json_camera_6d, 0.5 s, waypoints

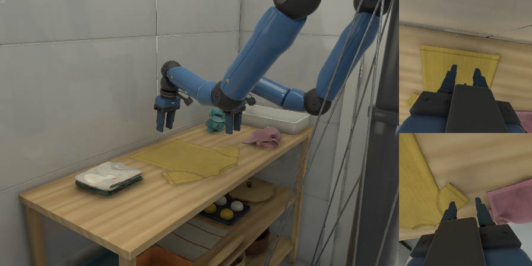R 135 -15 1512, -2 95 31, 62 -23 75, 46. L -136 -25 1462, -16 90 40, 62 -23 75, 41. Base. Camera 526, 2 -95 -31
{"right": {"position": [0.135, -0.015, 1.512], "rotation": [-0.784, -0.211, 0.584, 0.620, -0.230, 0.750], "gripper": 0.046}, "left": {"position": [-0.136, -0.025, 1.462], "rotation": [-0.770, -0.364, 0.524, 0.619, -0.225, 0.753], "gripper": 0.041}, "base": [0.000, 0.000, 0.000]}

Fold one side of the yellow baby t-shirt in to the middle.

{"right": {"position": [0.126, 0.002, 1.498], "rotation": [-0.786, -0.208, 0.582, 0.618, -0.228, 0.753], "gripper": 0.039}, "left": {"position": [-0.116, -0.022, 1.521], "rotation": [-0.784, -0.363, 0.504, 0.600, -0.235, 0.765], "gripper": 0.038}, "base": [0.000, 0.001, 0.000]}
